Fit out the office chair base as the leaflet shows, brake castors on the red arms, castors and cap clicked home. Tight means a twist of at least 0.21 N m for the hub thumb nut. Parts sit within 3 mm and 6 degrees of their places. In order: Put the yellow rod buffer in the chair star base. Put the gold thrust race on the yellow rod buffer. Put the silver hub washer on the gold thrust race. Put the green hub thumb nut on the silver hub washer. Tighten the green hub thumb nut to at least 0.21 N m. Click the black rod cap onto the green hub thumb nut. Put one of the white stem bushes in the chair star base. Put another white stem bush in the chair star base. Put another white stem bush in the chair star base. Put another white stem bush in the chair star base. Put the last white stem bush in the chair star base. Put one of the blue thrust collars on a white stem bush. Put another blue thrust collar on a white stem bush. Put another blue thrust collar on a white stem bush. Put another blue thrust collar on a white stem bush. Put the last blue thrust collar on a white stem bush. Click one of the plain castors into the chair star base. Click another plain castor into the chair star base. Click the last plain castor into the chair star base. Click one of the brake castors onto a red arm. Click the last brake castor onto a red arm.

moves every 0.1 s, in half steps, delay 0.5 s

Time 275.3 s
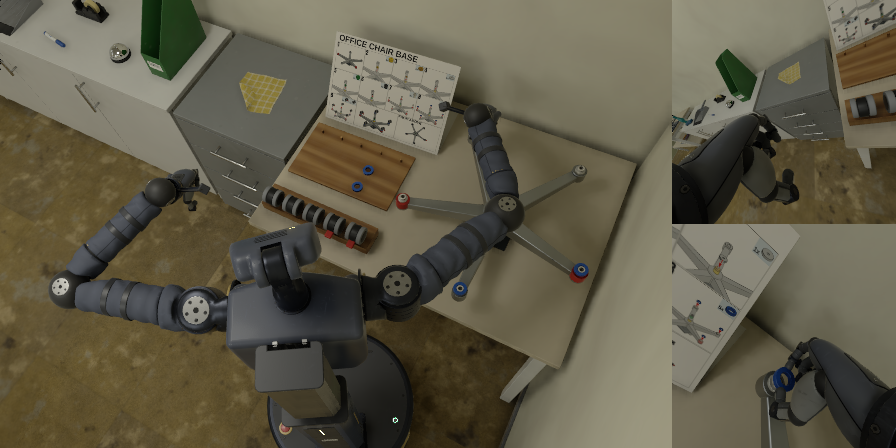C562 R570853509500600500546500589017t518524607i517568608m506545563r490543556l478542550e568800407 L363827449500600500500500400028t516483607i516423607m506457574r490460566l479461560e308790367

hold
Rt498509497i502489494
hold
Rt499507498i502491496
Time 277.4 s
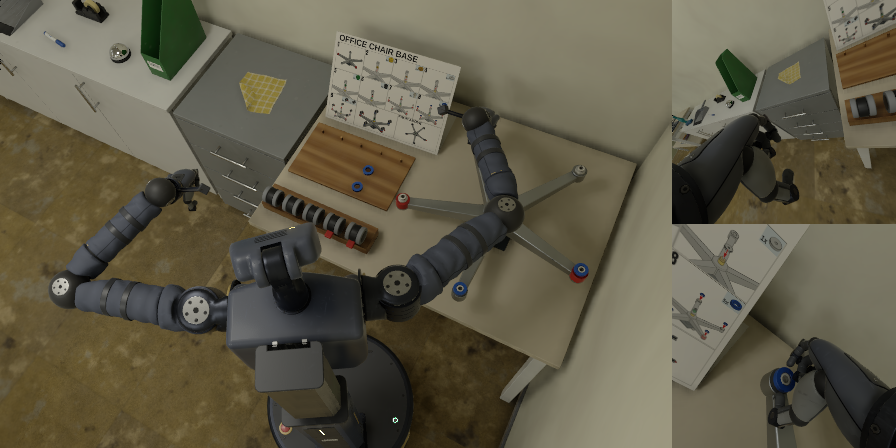C562 R570856509500600500546500589028t517517607i516576608m506544574r490541564l478540557e568800407 L363827449500600500500500400028t516483607i516423607m506457574r490460566l479461560e308790367

R390496467500472500500
R378514465498470500500
R376522465498470500500
R376528465498470500500e495502507
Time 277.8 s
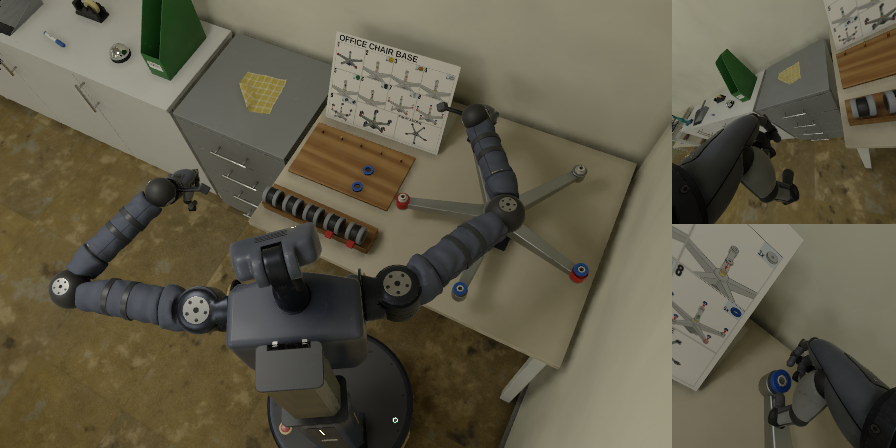C562 R567849508500600501544500590028t517517607i516576608m506544574r490540566l479539559e569798405 L364827449500600500500500400028t516483607i516423607m506457574r490460566l479461560e308790367

R376530463500470502500
R378528465500470502500
R378532465498468500500
R378534467498468500500
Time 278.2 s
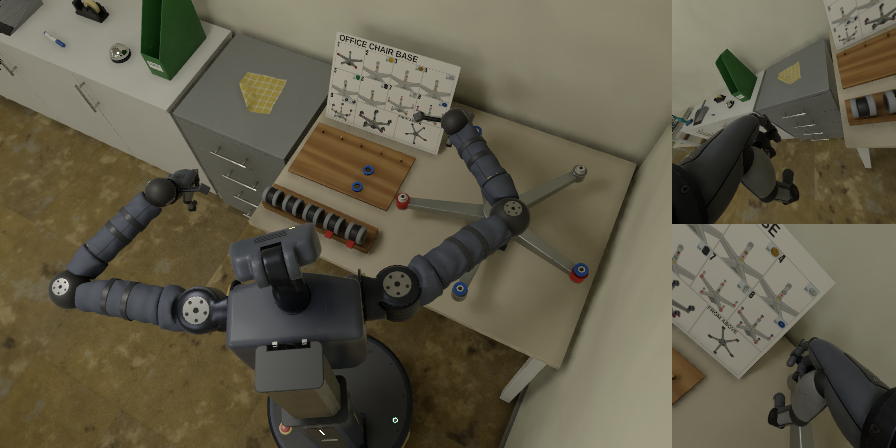C562 R541849501501600500523500597028t517517607i516576608m506544574r490540566l479539559e570799404 L363827449500600500500500400028t516483607i516423607m506457574r490460566l479461560e308790367

R378538465500470500500
R380538467500470502500
R384540466500470502500e460516540
R397542470500474500500
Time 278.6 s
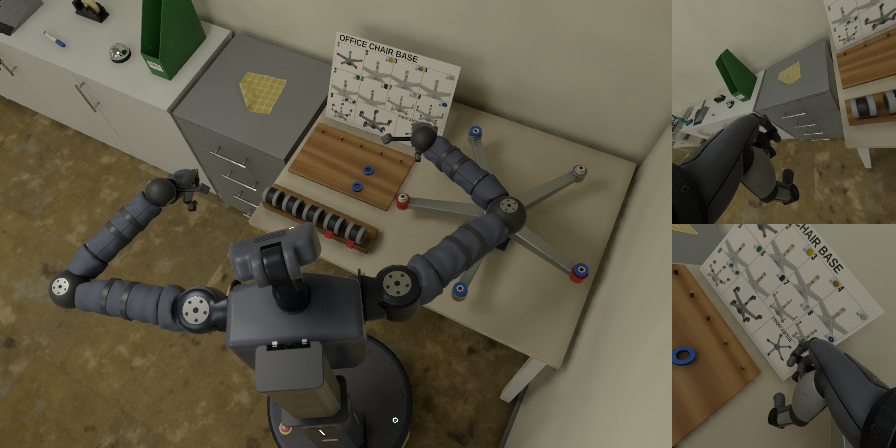C562 R518855494500600500504500600028t517517607i516576608m506544574r490540566l479539559e567800408 L363827449500600500500500400028t516483607i516423607m506457574r490460566l479461560e308790367

R414540475500478500500
R442534484500484500500
R468526492500488502500
R487514496
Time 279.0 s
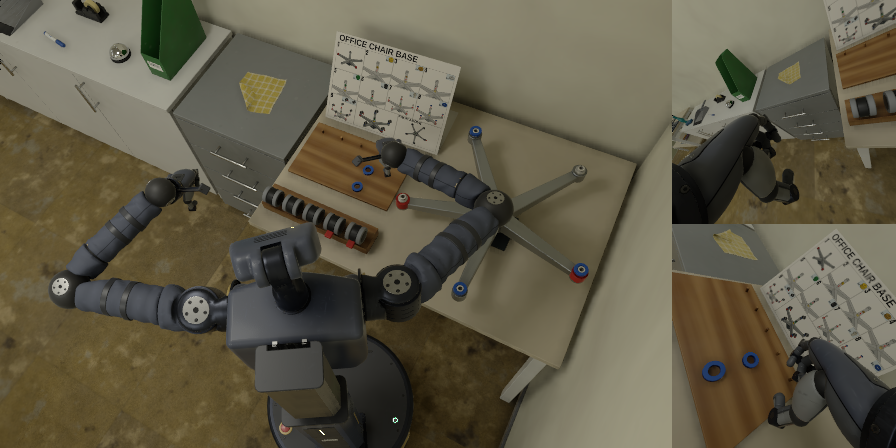C562 R492863487500600500481500598028t517517607i516576608m506544574r490540566l479539559e560805416 L363827449500600500500500400028t516483607i516423607m506457574r490460566l479461560e308790367

hold
hold
hold
R502510500t499501500
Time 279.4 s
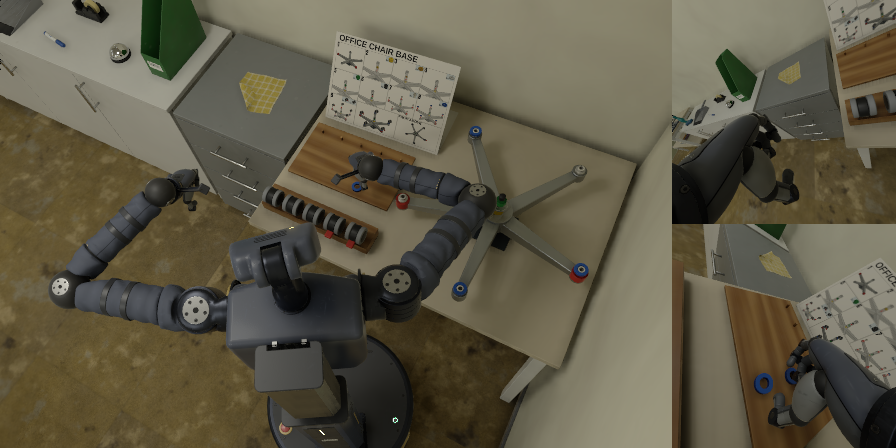C562 R476871483500600500467500594028t517517607i516576608m506544574r490540566l479539559e553808421 L363827449500600500500500400028t516483607i516423607m506457574r490460566l479461560e308790367

R502524498
R502542498t500501500
R502550500
R502544500
R500530500
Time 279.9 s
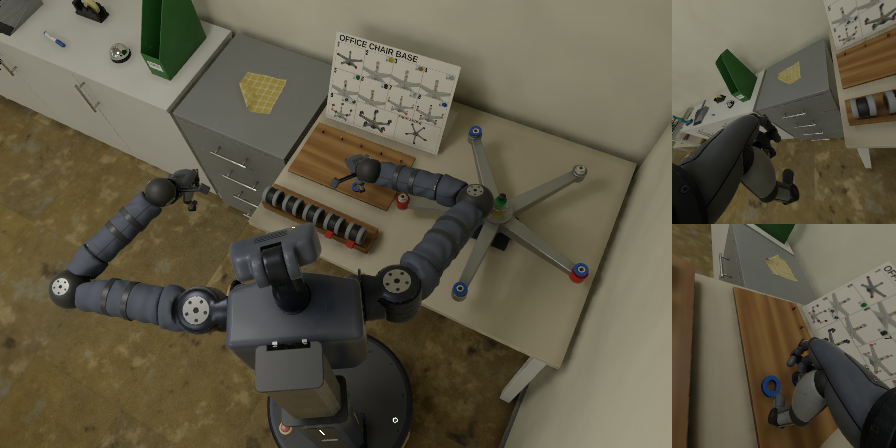C562 R475872483500600500465500594028t517517607i516576608m506544574r490540566l479539559e553809421 L363827449500600500500500400028t516483607i516423607m506457574r490460566l479461560e308790367

R500514500
hold
hold
Rt501508500i501492500
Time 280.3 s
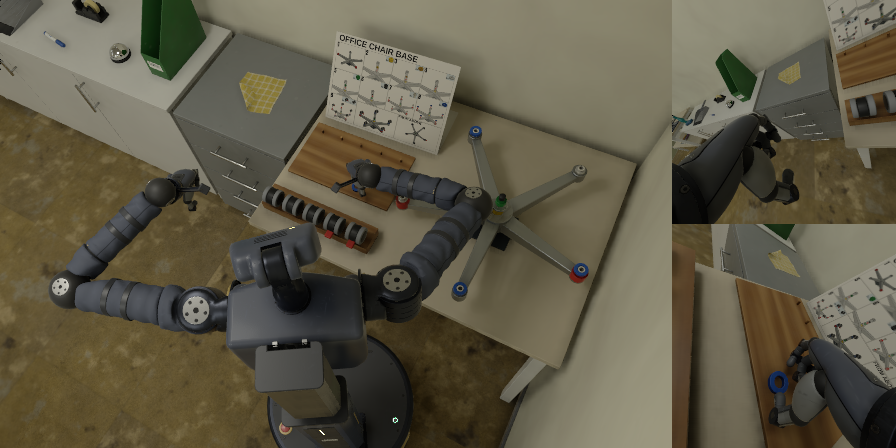C562 R475881482500600500465500594027t516518607i516576608m506544574r490540566l479539559e552813420 L363827449500600500500500400028t516483607i516423607m506457574r490460566l479461560e308790367

Rt501512500i501488500
Ri501488500
Rt500504500i500500501
Rt500498498i501497498m500500499r500500499l500500499
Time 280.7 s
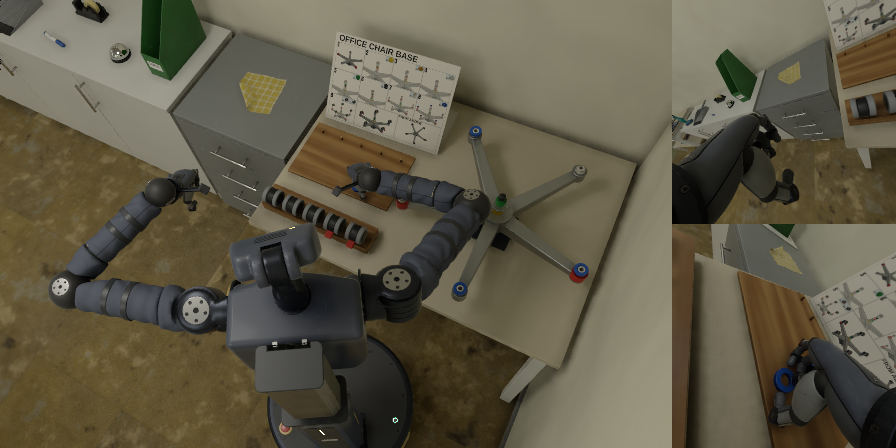C562 R475883482499600500465499594027t516518607i516576607m506544574r490540566l479539559e552814420 L363827449500600500500500400028t516483607i516423607m506457574r490460566l479461560e308790367

Rt500502497i501493496m500500497r500500497l500500497
Rt500505497i501490496
Rt500507498i501492497m500500497r500500497
R500496500t501509497i502490497m500500497r500500497l501501498
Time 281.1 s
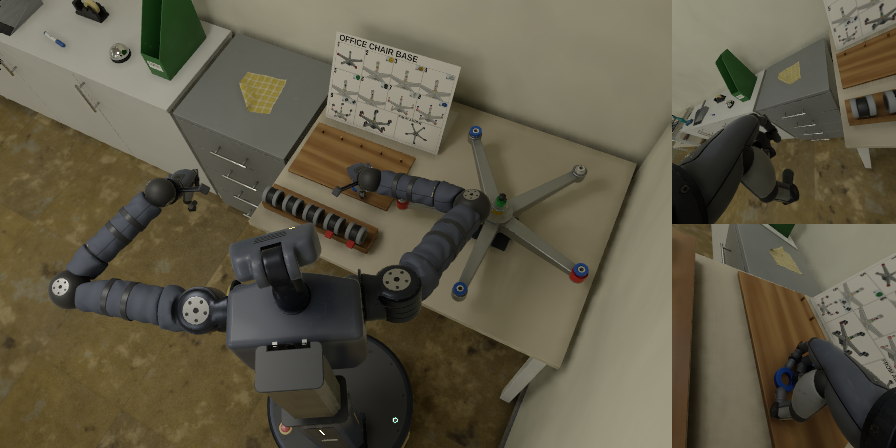C562 R475883482499600501465499594016t517525608i517569608m506544574r490540566l479539559e552814420 L363827449500600500500500400028t516483607i516423607m506457574r490460566l479461560e308790367

R500488500t501509497m500500497l501501498
R502472500i502489497m500500497r500500497l501501498
R504458499m500500497r500500497l500500498
R509440496
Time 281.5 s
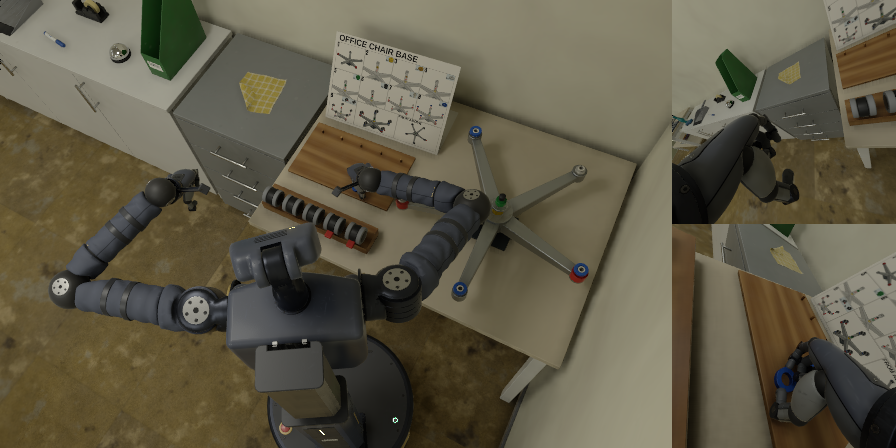C562 R475884482500600500465500594017t517524606i517568607m506544571r490540563l479540557e552814420 L363827449500600500500500400028t516483607i516423607m506457574r490460566l479461560e308790367

R518418489m500500497r500501497l500500498
R535404478
R551404466
R566412460m500501498r500501499l500501499
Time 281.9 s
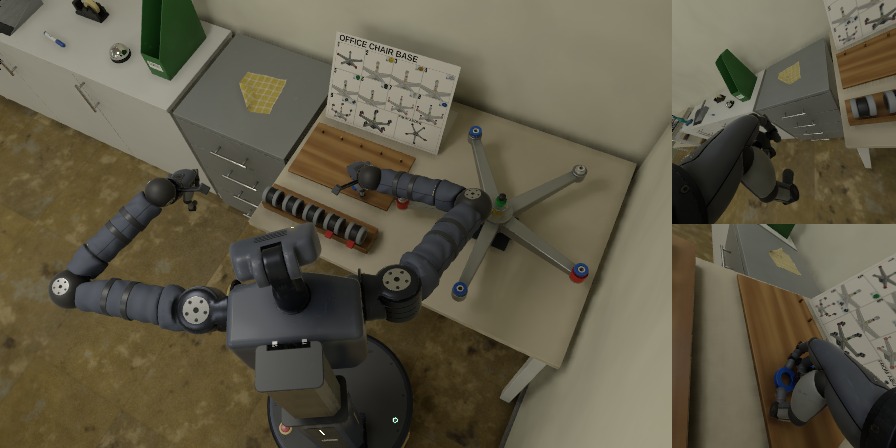C562 R475878482500600500465500594016t517525606i518568608m506544567r490540560l479541554e553812420 L363827449500600500500500400028t516483607i516423607m506457574r490460566l479461560e308790367

R575422454
R584436446498500498500
R591450443i501489495r499502499
R587474444
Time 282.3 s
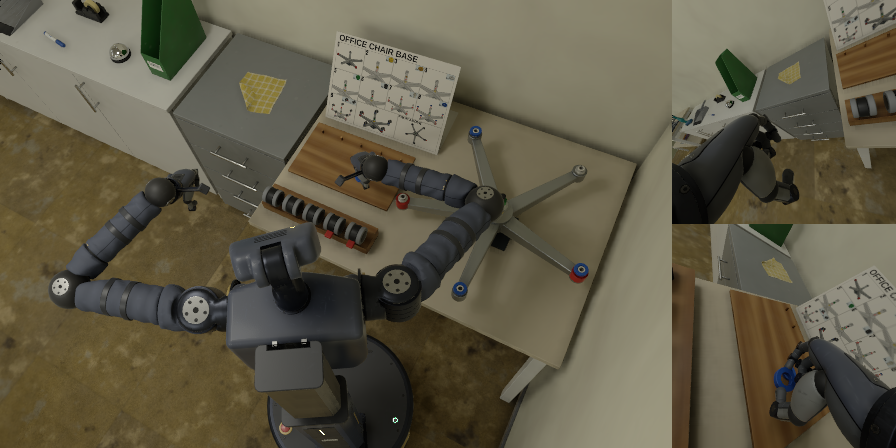C562 R482860478500600501465499594016t517525606i518568608m506544564r490541557l479541552e561803414 L363827449500600500500500400028t516483607i516423607m506457574r490460566l479461560e308790367

R577498452
R557518465
R531524482
R511520492
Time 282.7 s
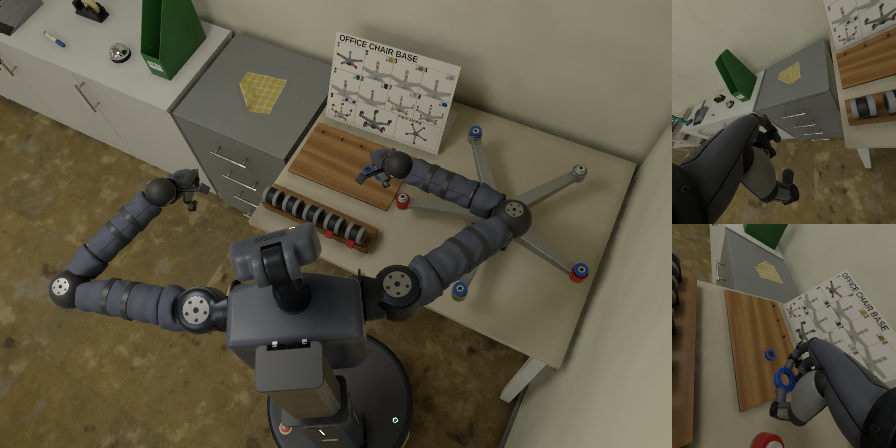C562 R499846467500600500465500594016t517525606i517568608m506545563r490542556l478542551e574797397 L363827449500600500500500400028t516483607i516423607m506457574r490460566l479461560e308790367

hold
R500502500
hold
hold
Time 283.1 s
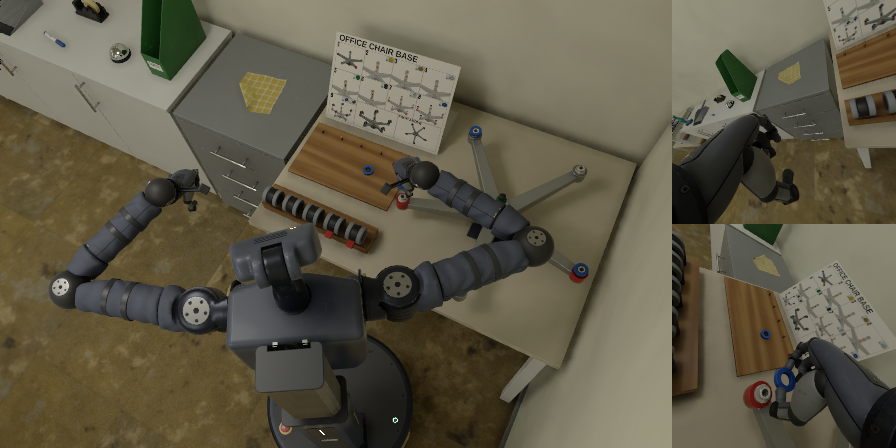C562 R512848459500600500465500594016t518525606i517568608m506545563r490543556l478542551e580797382 L364827449500600500500500400028t516483607i516423607m506457574r490460566l479461560e308790367

R497504494
R496510487
R493516481
R492520479
R493520485
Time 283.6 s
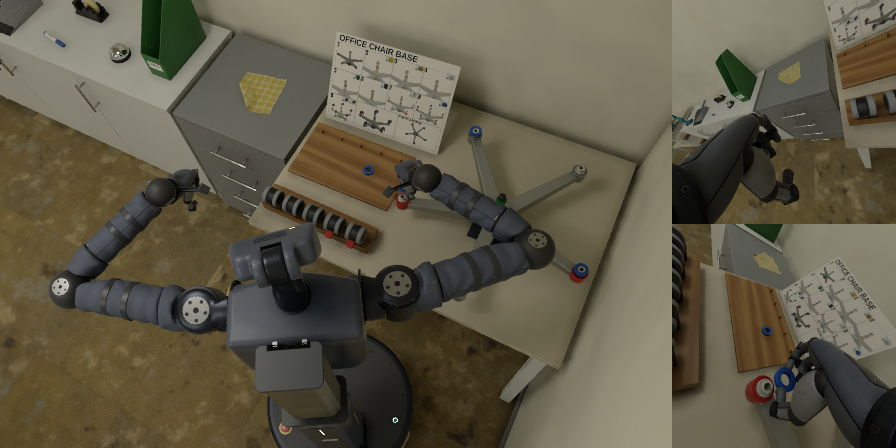C562 R512849458500600500465500594016t518525606i517568608m506545563r490543556l478542551e580797382 L363827449500600500500500400028t516483607i516423607m506457574r490460566l479461560e308790367

R499520494
R500516498
R500512500
R500506500
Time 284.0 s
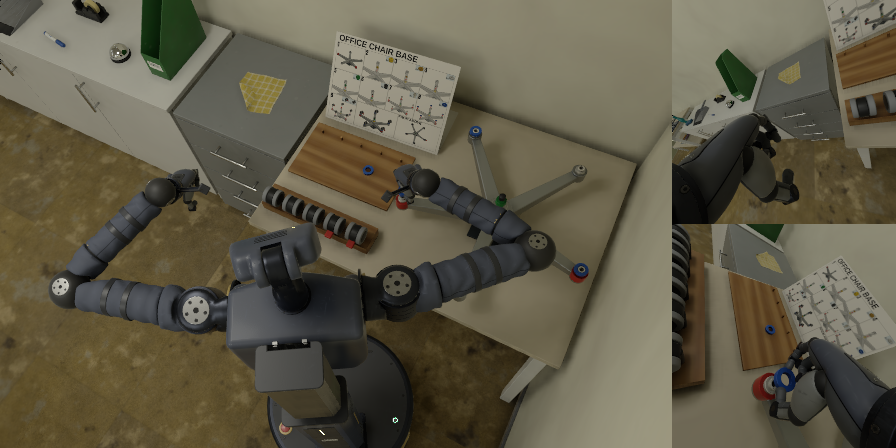C562 R510853455500600500465500594016t518525606i517568608m506545563r490543556l478542551e581798380 L363827449500600500500500400028t516483607i516423607m506457574r490460566l479461560e308790367

hold
hold
hold
hold
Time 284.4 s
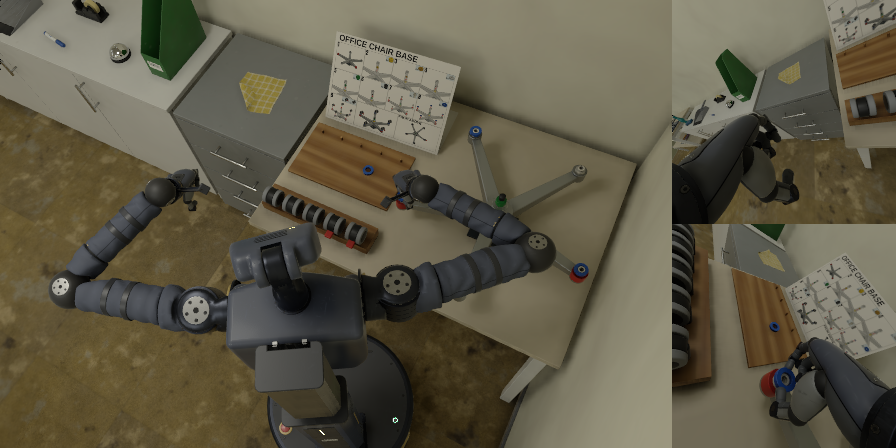C562 R510855454500600500465500594016t518525606i517568608m506545563r490543556l478542551e581799380 L363827449500600500500500400028t516483607i516423607m506457574r490460566l479461560e308790367

hold
hold
hold
hold
hold
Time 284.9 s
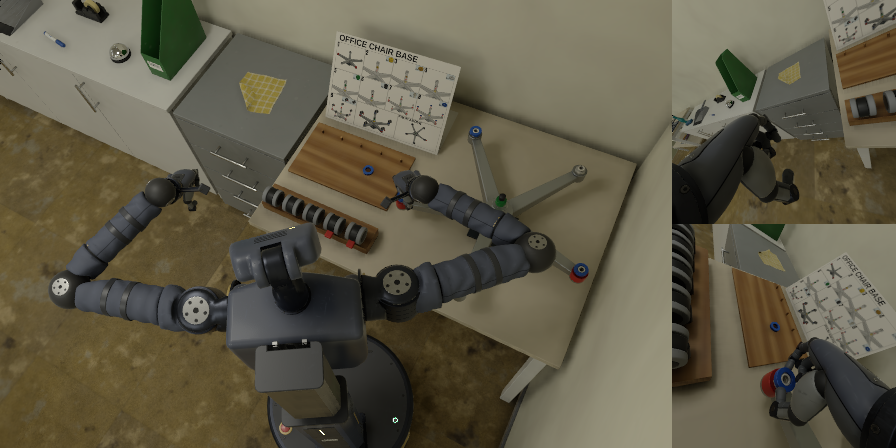C562 R510855454500600500465500594016t518525606i517568608m506545563r490543556l478542551e581799380 L363827449500600500500500400028t516483607i516423607m506457574r490460566l479461560e308790367

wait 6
Rt500507498i502490496
Rt500503499i501496498
Rt500499500i500501500
Rt500498500i500502500
Rt499496500i499503500
Rt499495500i499503500
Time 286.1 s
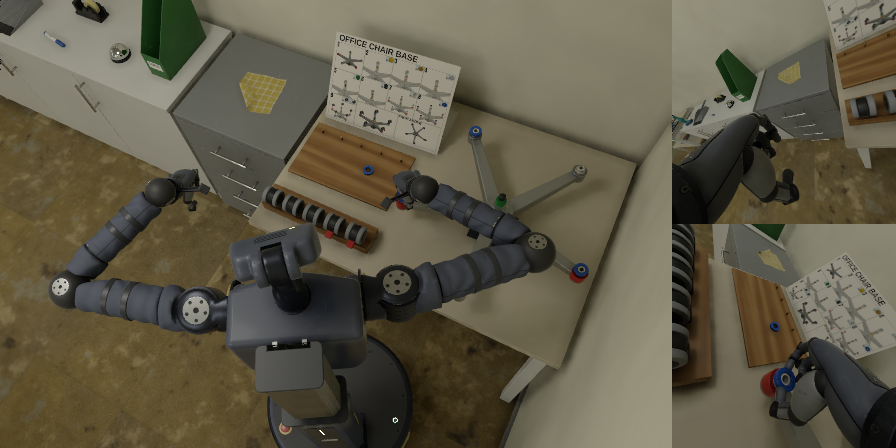C562 R510855454500600500465500594016t518525606i517568608m506545563r490543556l478542551e581799380 L363827449500600500500500400028t516483607i516423607m506457574r490460566l479461560e308790367

Rt499494500i499507500m500499504r500499504l500499502
Rt499496500i499505500m500498507l501497503
Rm500499509r500498507l501498505
Ri500501500l500499503
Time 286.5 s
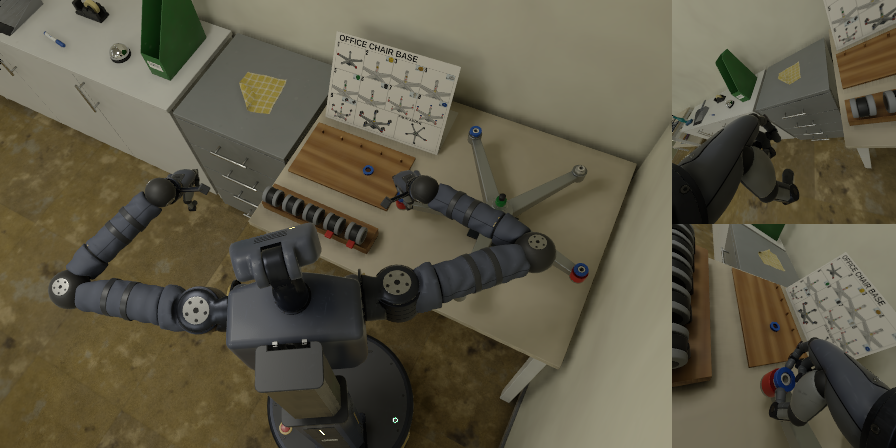C562 R510856454500600500465500594019t518523607i517570608m506545563r490543556l478542551e581799380 L363827449500600500500500400028t516483607i516423607m506457574r490460566l479461560e308790367

Rm500501504r500501503l500500502
Rm500500502r500500502l500500502
R500498500m500500502r500500502
R500490500t500501500
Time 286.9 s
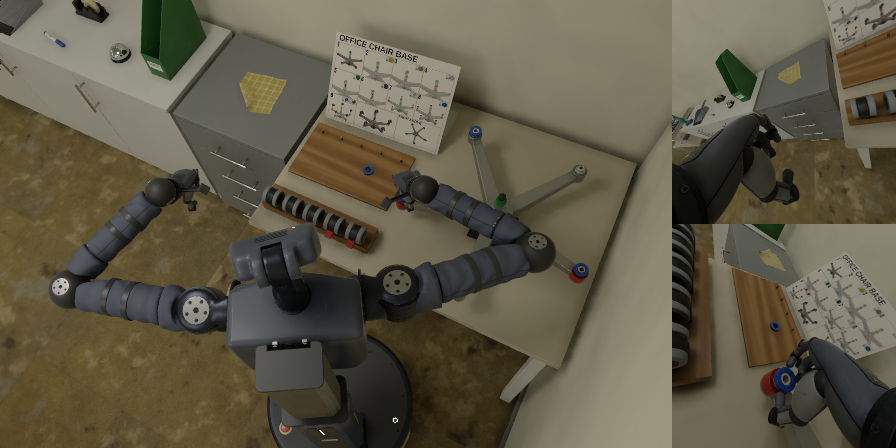C562 R510856454500600500465500594027t516517607i516576608m506543568r490542559l478540554e581799380 L363827449500600500500500400028t516483607i516423607m506457574r490460566l479461560e308790367

R500480500l501500502
R496462503r500499501
R492446512500502500500
R475452539500506500500e485486551
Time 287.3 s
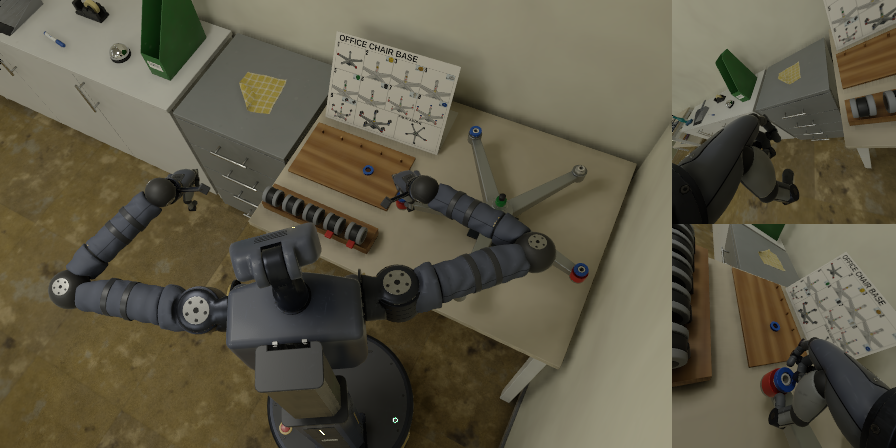C562 R510856454500600500465500594028t516517607i516576608m506543574r490541564l478539558e581799380 L363827449500600500500500400028t516483607i516423607m506457574r490460566l479461560e308790367

R456478571500510500500e469492587
R445508591500510500500e452498606
R442530596500510500500
R443540591502512500500
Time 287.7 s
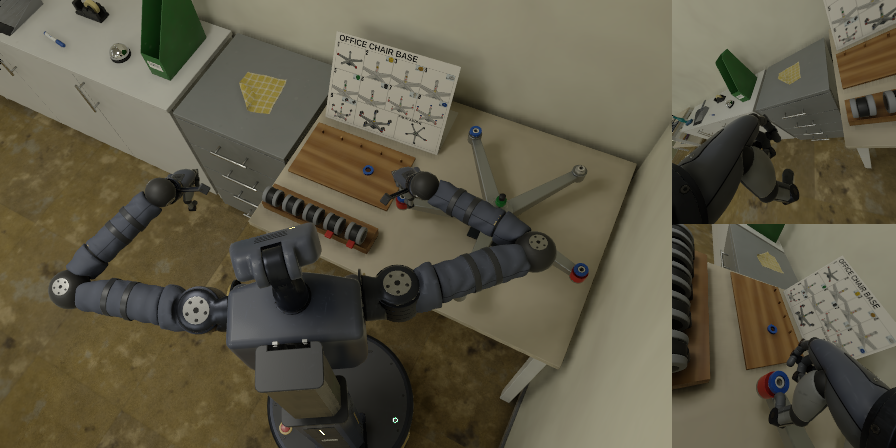C562 R510848455500600500466500594027t516518607i516576608m506543574r490540566l479539559e580798381 L364827449500600500500500400028t516483607i516423607m506457574r490460566l479461560e308790367

R447552587502512500500
R450562582502512500500
R453568578500510500500
R461570564500510500500
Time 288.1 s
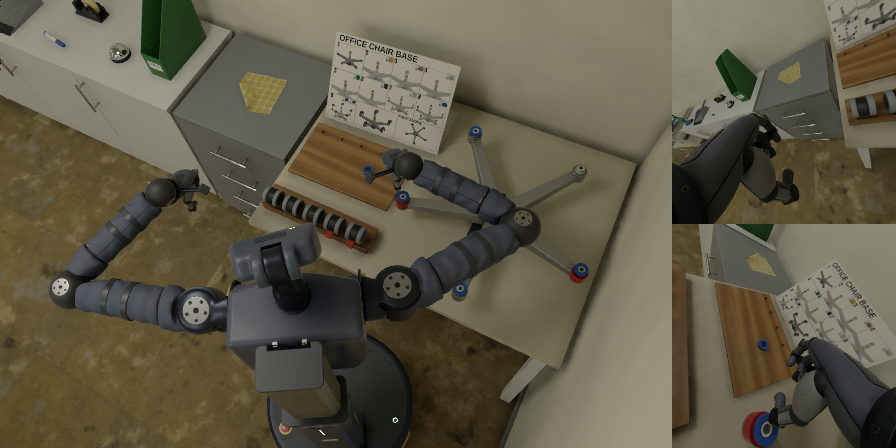C562 R499848473500600499472501596027t516518607i516576608m506543574r490540566l479539559e572797401 L363827449500600500500500400028t516483607i516423607m506457574r490460566l479461560e308790367

R472568546502508502500
R484554525502506502500
R494536511502504500500
R499518504
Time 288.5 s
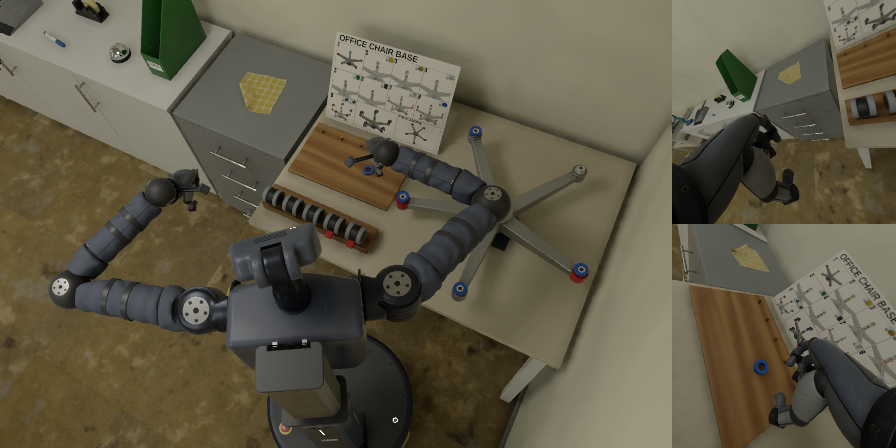C562 R487862492500600499481501598027t516518607i516576608m506543574r490540566l479539559e558802418 L363827449500600500500500400028t516483607i516423607m506457574r490460566l479461560e308790367

hold
hold
hold
R502512500i500499500
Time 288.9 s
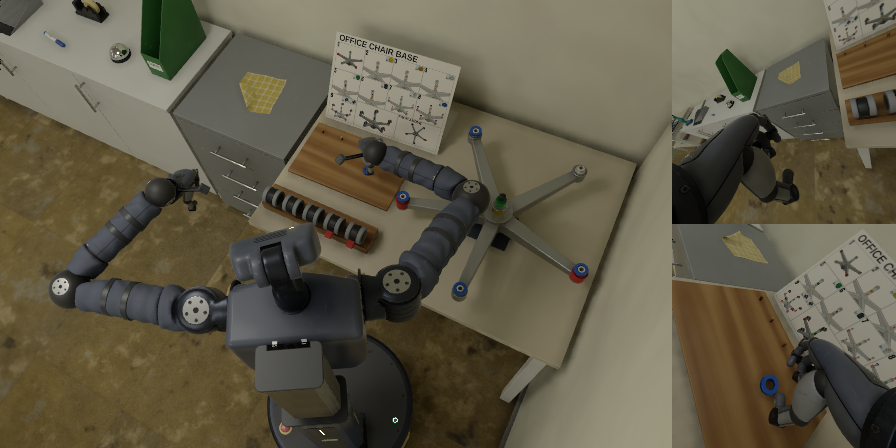C562 R484871497500600499485501599027t516518607i516576608m506543574r490540566l479539559e550808423 L363827449500600500500500400028t516483607i516423607m506457574r490460566l479461560e308790367

R502526500
R502542500
R502550500
R500544498
R500528500
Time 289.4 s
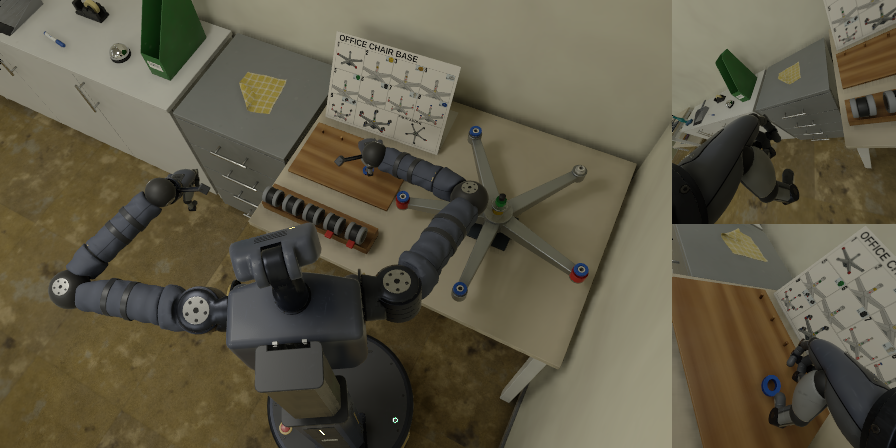C562 R484872498500600500485500599027t516518607i516576608m506543574r490540566l479539559e550809423 L363827449500600500500500400028t516483607i516423607m506457574r490460566l479461560e308790367

R500512500
R500504500
Ri500501500
hold
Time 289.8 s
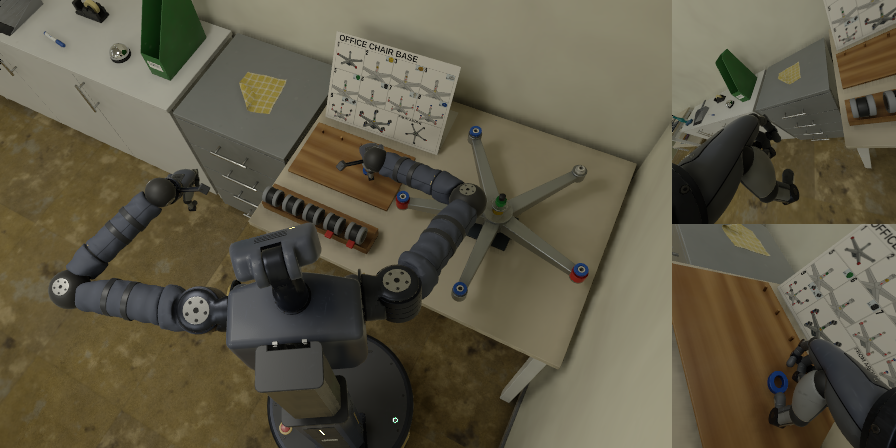C562 R485881497500600500485500599027t516518607i516576608m506543574r490540566l479539559e549813423 L363827449500600500500500400028t516483607i516423607m506457574r490460566l479461560e308790367

Rt501504500i501496501
Rt501512500i501489501
Ri501489501
Rt501509500i500495500
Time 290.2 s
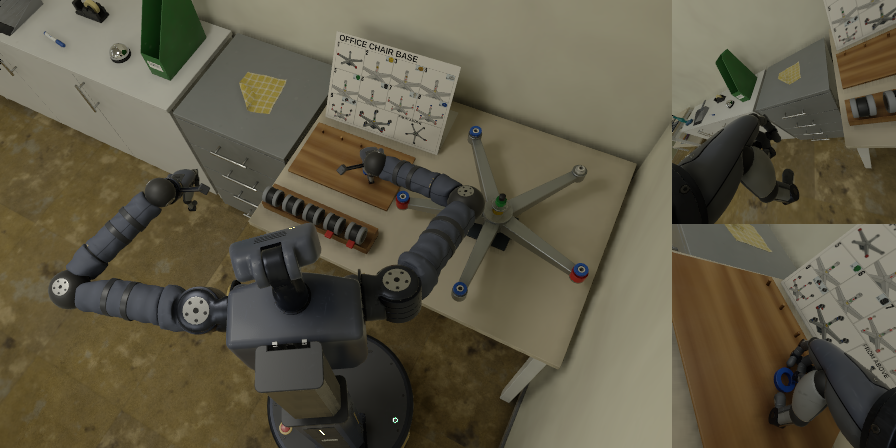C562 R485883497500600500485500599026t516518607i516576607m506543574r490540566l479539559e548814423 L363827449500600500500500400028t516483607i516423607m506457574r490460566l479461560e308790367

Rt500499498i501497498m500500499
Rt500502497i501493496m500500497r500500497l500500498
R502502500t500506496i502490495
R500492500i501492497m500500497r500500497l501500497
R504480499500502500500t501510498i502489497m500500497r500500497l501501497
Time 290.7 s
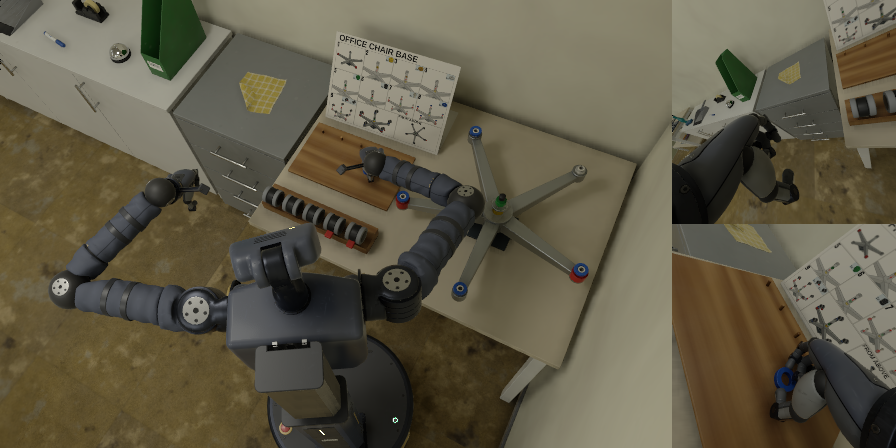C562 R484883498500600500485500599017t517524608i517570609m506543574r490540566l479539559e548814423 L363827449500600500500500400028t516483607i516423607m506457574r490460566l479461560e308790367

R516464497500506500500t500509498m500500497
R533454494500510500500m500500497r500500497l500500498
R565450488500518500500m500500497r500500497l500500498
R593448483500524500500
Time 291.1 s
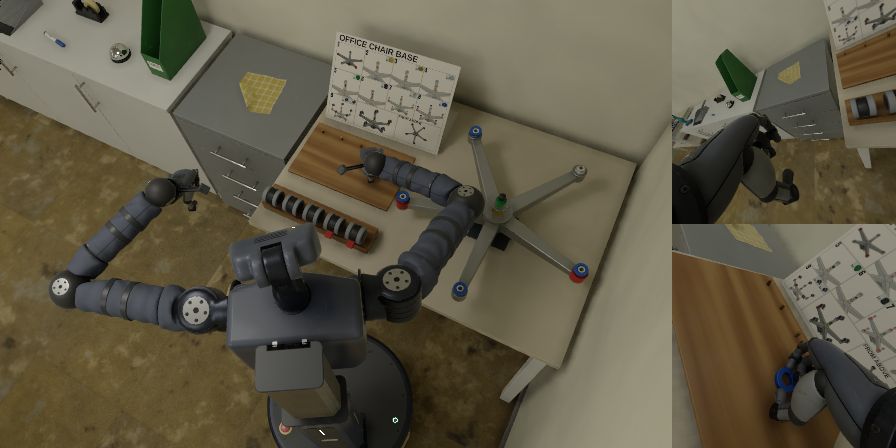C562 R485883497500600500485500599018t517524606i517569607m506543571r490540563l479539557e549814423 L363827449500600500500500400028t516483607i516423607m506457574r490460566l479461560e308790367

R610452480500526500500t500508498m500500497r500501497l500501498e563466446
R618456479500526500500t501509497i502489495m500500497l500501498
R622462478498526500500t500507498i501490496
R622464478498526500500t500504499i500493497m500501498r500501499l500501499
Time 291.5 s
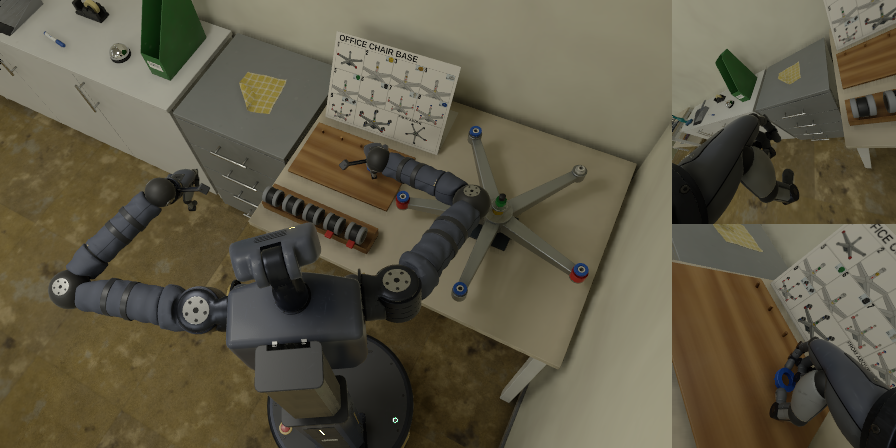C562 R492874496500600500493500600017t517524606i517569608m506544567r490540560l479540554e554810420 L363827449500600500500500400028t516483607i516423607m506457574r490460566l479461560e308790367

R622468478500528500500t500502499i500494497l500501499
R622470478500528500500m500501499r500502499
R622470478500528500500
R624472478500528498500
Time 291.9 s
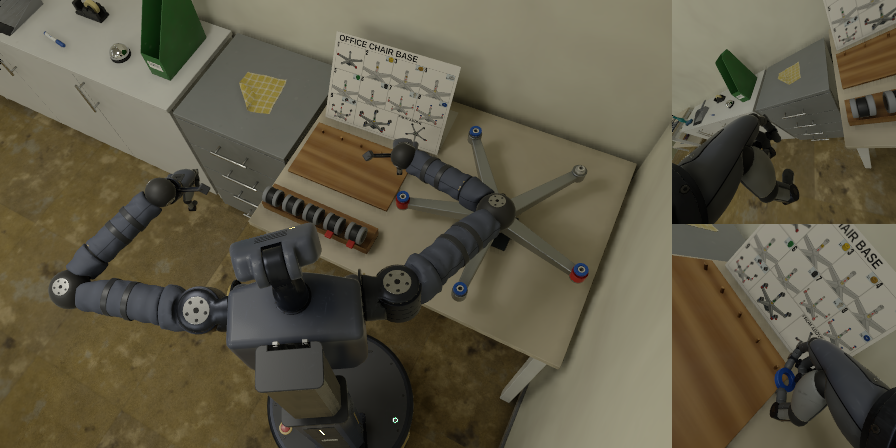C562 R520864491500600500515500599017t517524606i517569608m506544564r490541557l478541552e567804407 L363827449500600500500500400028t516483607i516423607m506457574r490460566l479461560e308790367

R624474476500526498500
R624476478500526500500
R624476478500528500500
R626478477500528500500
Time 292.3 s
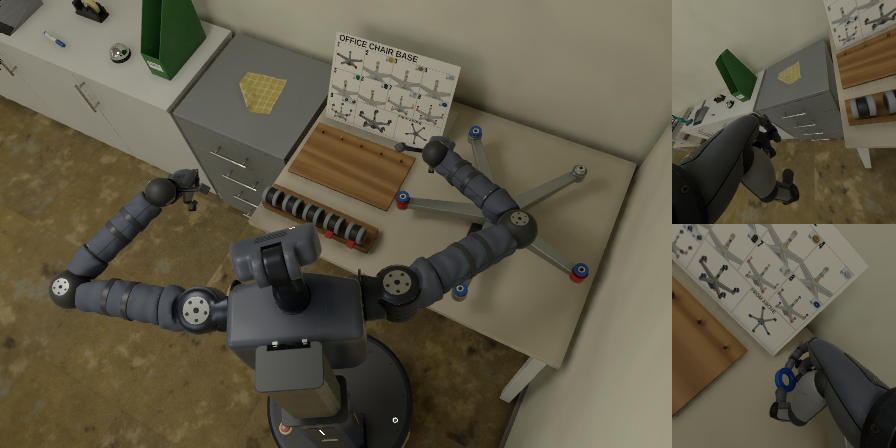C562 R542858487500600500532500595018t517524606i517569608m506545563r490543556l478542551e576800394 L363827449500600500500500400028t516483607i516423607m506457574r490460566l479461560e308790367

R624478478500528500500
R624480478500526498500
R624482478500526498500i501493497
R626484477500528500500
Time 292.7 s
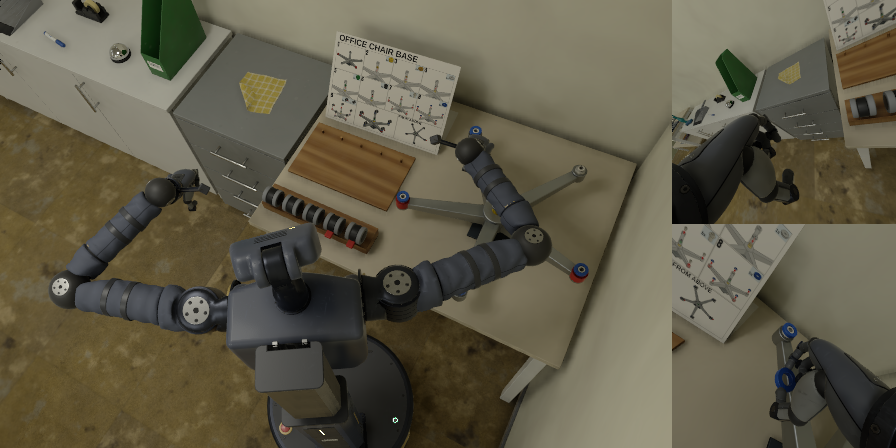C562 R569853481500600500551500586018t517524606i517569608m506545563r490543556l478542551e580799383 L363827449500600500500500400028t516483607i516423607m506457574r490460566l479461560e308790367

R626486477500528500500
R624486478500528498500t500504499i502492497e499494508
R624490478500528498500t500505499i502491496e497494519
R622494478500526498500t500506498i502490495e493498530
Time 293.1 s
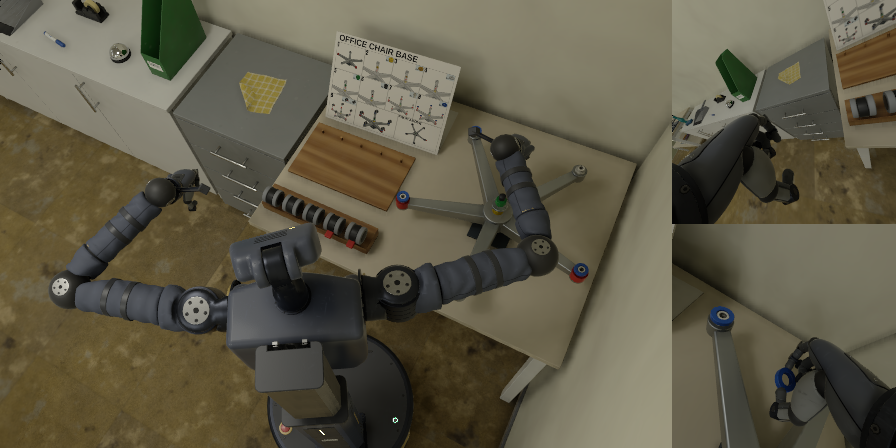C562 R596849476500600500567500575018t517524606i517569608m506545563r490543556l478542551e582798377 L363827449500600500500500400028t516483607i516423607m506457574r490460566l479461560e308790367

R612502480500524498500t500508498i501489495e491500538
R595510485500522498500t500509498i501488495
R565514488500516498500
R535514494500510498500
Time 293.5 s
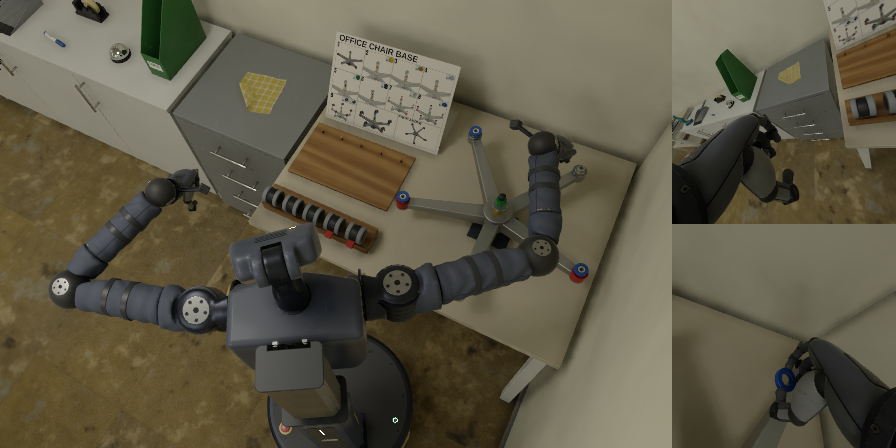C562 R622846471500600500581500559018t517524606i518569608m506545563r490543556l478542551e581797379 L364827449500600500500500400028t516483607i516423607m506457574r490460566l479461560e308790367

R514508499t500507498i502490496
R504504501t500504499i501493497
Rt500503499i501494497
hold
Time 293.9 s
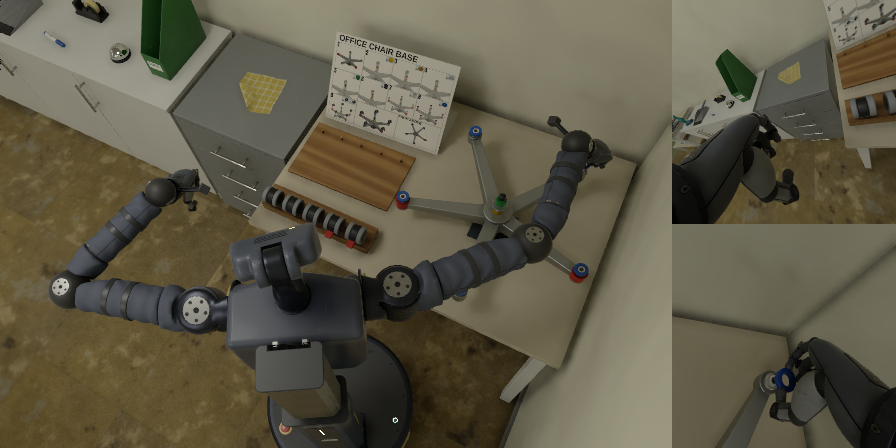C562 R642848467499600500589501546018t517524607i517569608m506545563r490543556l478542551e578797387 L364827449500600500500500400028t516483607i516423607m506457574r490460566l479461560e308790367

hold
hold
hold
hold
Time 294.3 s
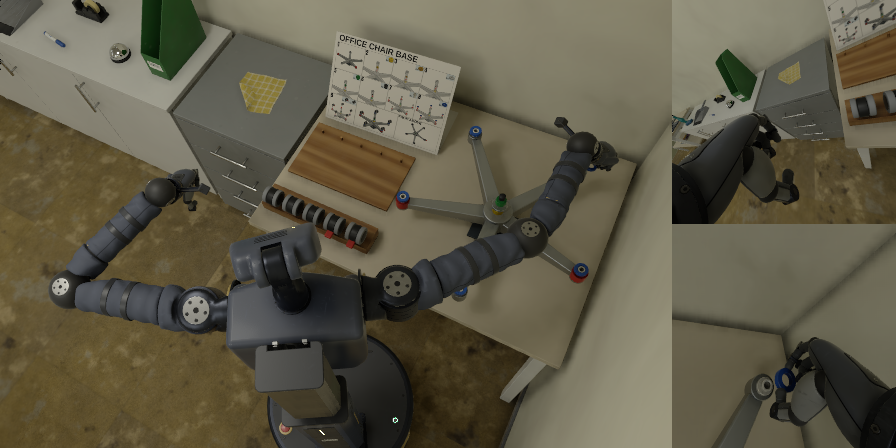C562 R644849467500600500590500544018t517524607i517569608m506545563r490543556l478542551e578798389 L363827449500600500500500400028t516483607i516423607m506457574r490460566l479461560e308790367

Re502488498
Re500482498
Re500482498
Re500482498
Re500482498
Re500482498
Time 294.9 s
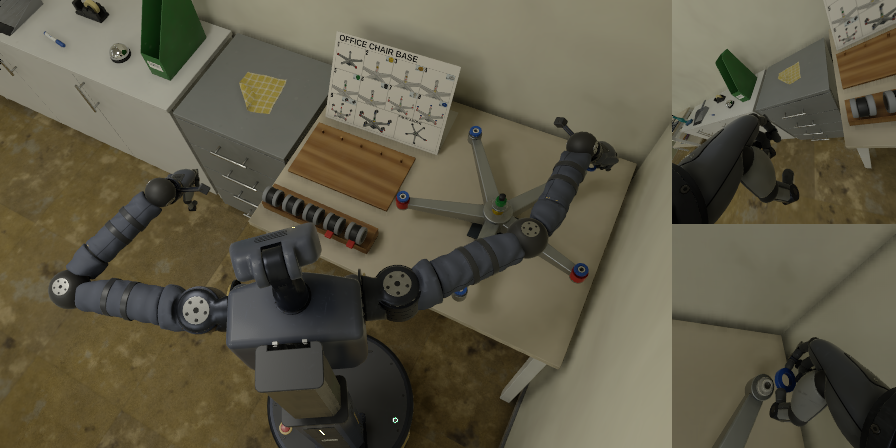C562 R644849467500600500590500544018t517524607i517569608m506545563r490543556l478542551e578798389 L363827449500600500500500400028t516483607i516423607m506457574r490460566l479461560e308790367

Re500482498
Re500482498
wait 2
R494504501
R487510504
R481516507
R479520508
R487520506
R494518503
R500514500
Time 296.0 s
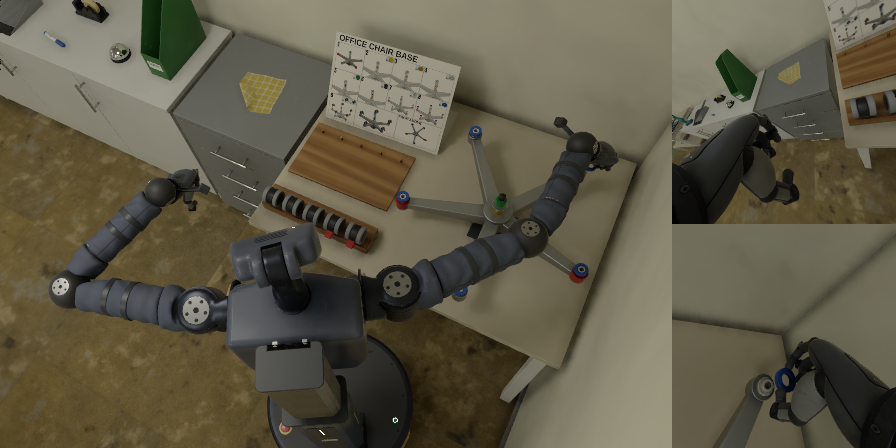C562 R643850468500600500590500544018t517524607i517569608m506545563r490543556l478542551e578798389 L363827449500600500500500400028t516483607i516423607m506457574r490460566l479461560e308790367

R500512500
hold
hold
Rt499503499
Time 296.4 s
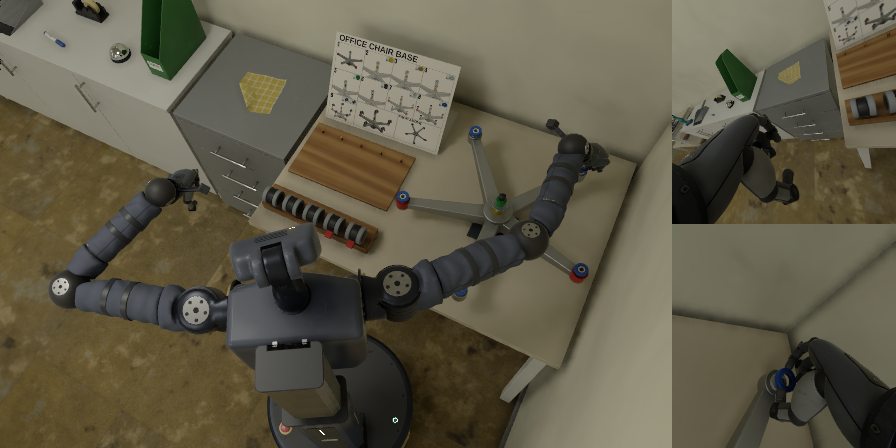C562 R640854469500600499590500544018t517524607i517569608m506545563r490543556l478542551e578799388 L363827449500600500500500400028t516483607i516423607m506457574r490460566l479461560e308790367

hold
hold
hold
Rt500502499i501495498
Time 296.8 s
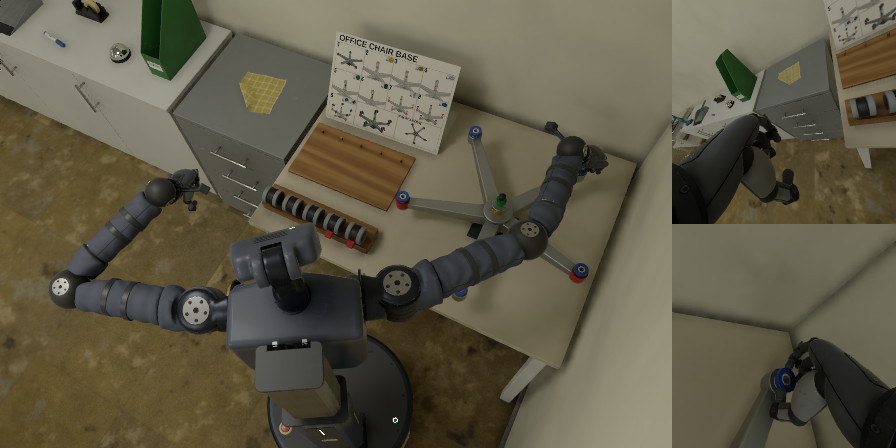C562 R640855469500600500590500544018t517524607i517569608m506545563r490543556l478542551e578799389 L363827449500600500500500400028t516483607i516423607m506457574r490460566l479461560e308790367

Rt500501500i500498500
Rt500499500i500501500
Rt500498500i500502500
Rt500496500i500503500
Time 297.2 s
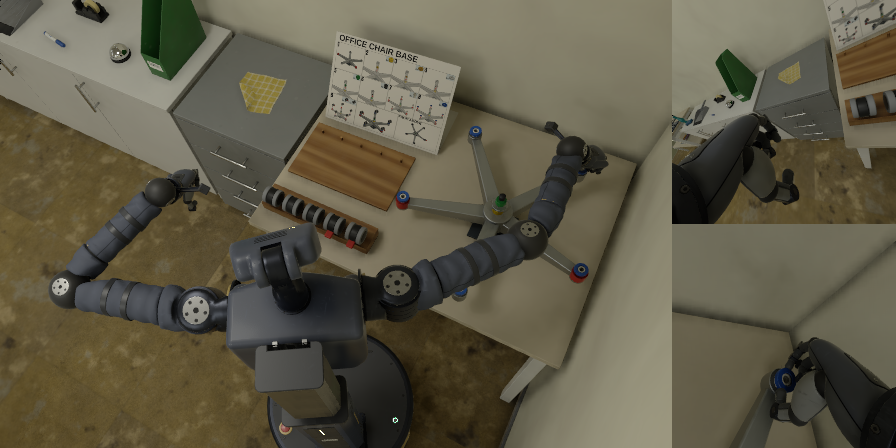C562 R640855469500600500590500544018t516523607i517569608m506545563r490543556l478542551e578799389 L363827449500600500500500400028t516483607i516423607m506457574r490460566l479461560e308790367

Rt498495500i499504500
Rt499495500i499505500m500499505r500500503l500498504
Rt500498500m500499506r500499504l500499503
Rm500501507r500498507l501498506
Rm500500506r500499504
